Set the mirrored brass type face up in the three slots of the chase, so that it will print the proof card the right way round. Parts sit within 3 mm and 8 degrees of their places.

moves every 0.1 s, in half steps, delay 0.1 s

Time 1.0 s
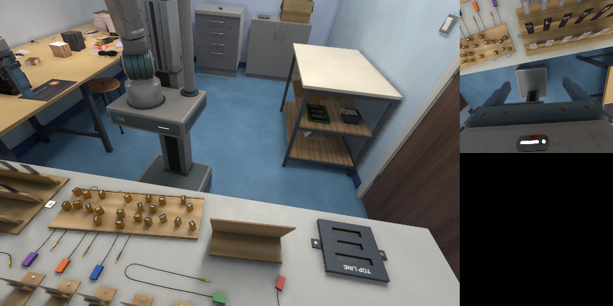C541 R365574378501600500403501525110e414492447

hold
B500500502
B500500507
B501500514
B501500523
B501500530
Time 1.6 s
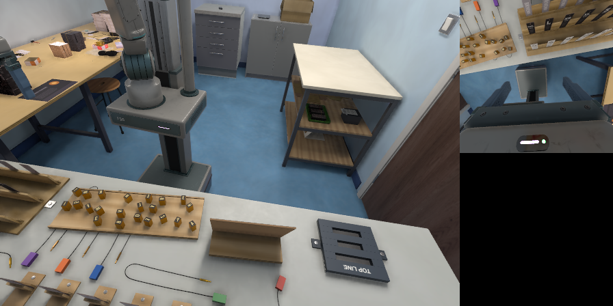C541 R366574378501600500403501524110e415492447

B501500537
R502500501 B502500544
B503500550
R503500499 B503500556
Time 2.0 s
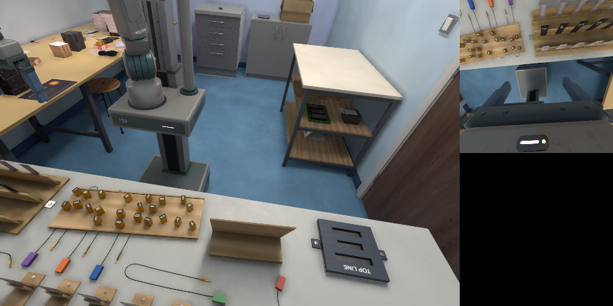C541 R377574373501600500401501514110e418492446

B503500561
B503500567
B503500572
B503500577
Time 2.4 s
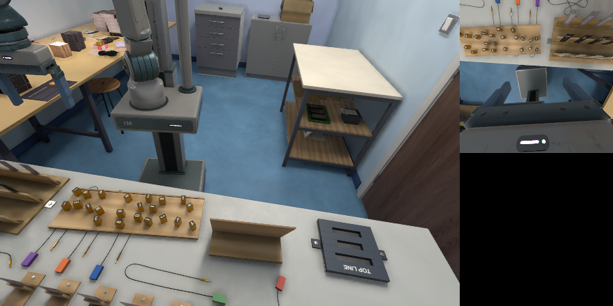C541 R397574366501600500400501497110e425492446

B503500581
B504500585
B504500588
B504500590
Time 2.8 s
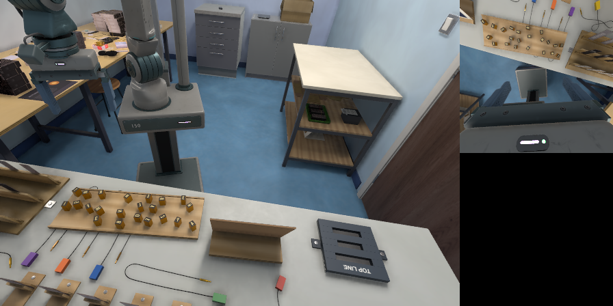C541 R423574363501600501403501476110e433492447

R501500501 B504500591
B504500592
B504500593
B504500593
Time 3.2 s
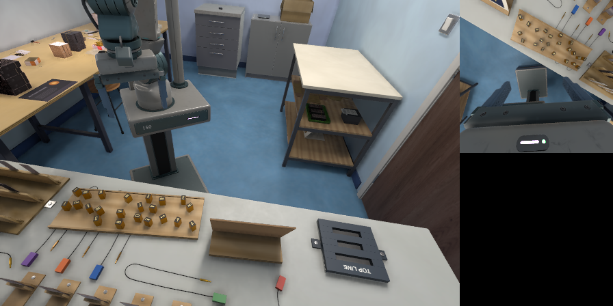C541 R453574367500600501412501452110e442492451

B504500593
B504500591
B504500589
B504500586
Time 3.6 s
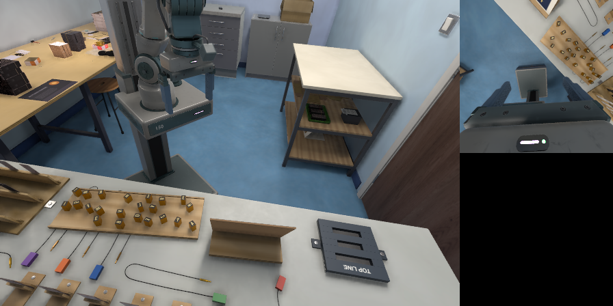C541 R482574378500600501427501431110e449492456

B504500583
B504500579
B504500574
R500500498 B503500569
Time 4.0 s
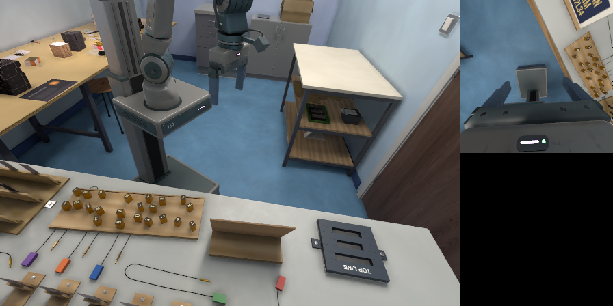C541 R505574395500600501445501417110e455492463

B503500564
B503500558
B503500552
B502500546
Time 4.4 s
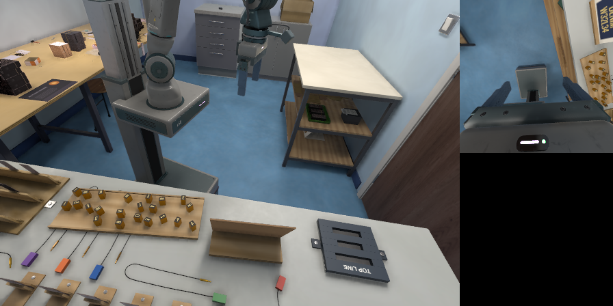C541 R520574411500600501461501408110e459492469

B502500539
B501500531
R498500498 B501500524
B501500517
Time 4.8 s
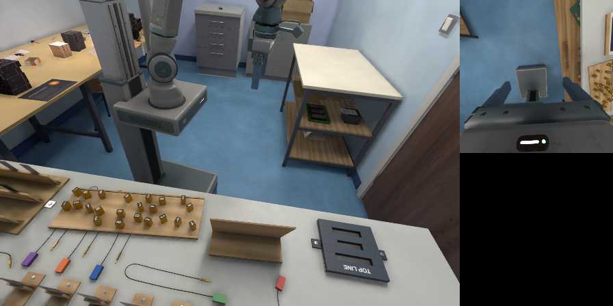C541 R527574421500600501471501404110e460492473

B501500510
R500500498 B502500503
B509500500
B520500499
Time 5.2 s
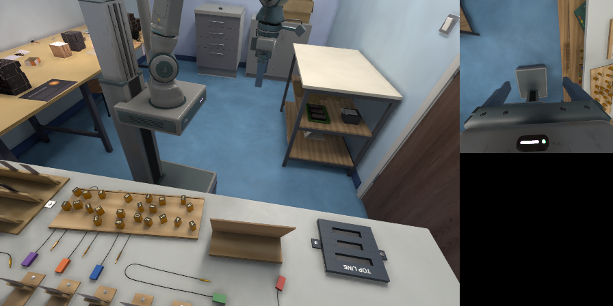C541 R529574425500600501475501403110e461492474

B533500500
B543500500
B553500501
B560500501
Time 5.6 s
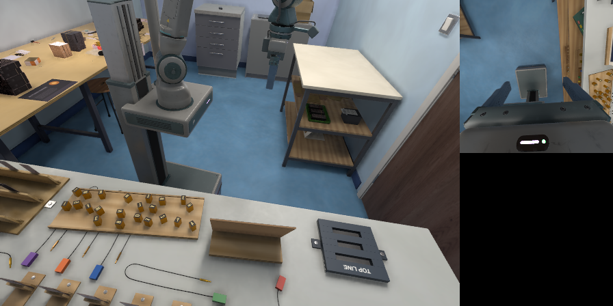C541 R538574423500600501475501403110e471492471

B566500502
B570500501
B572500501
B572500501
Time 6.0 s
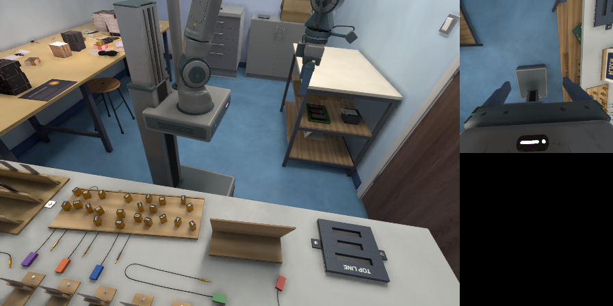C541 R561574417500600501475501403110e496492465

B570500501
B566500500
B560500500
B552500500
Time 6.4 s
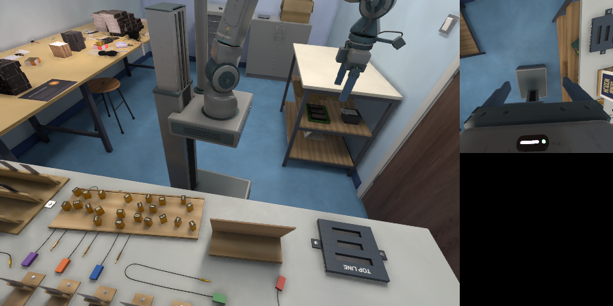C541 R593574409500600501475501403110e524492458

B542500500
B532500500
B520500500
B509500500
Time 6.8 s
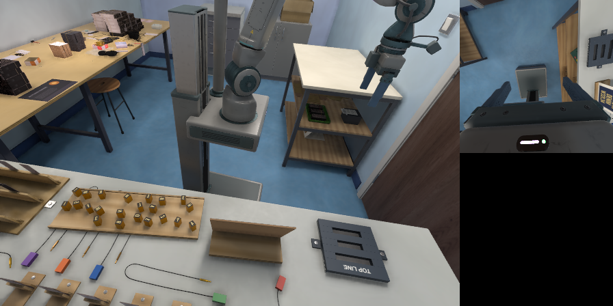C541 R610574404500600501475501403110e541492453

B502500495
B500500488
B501500477
B501500468
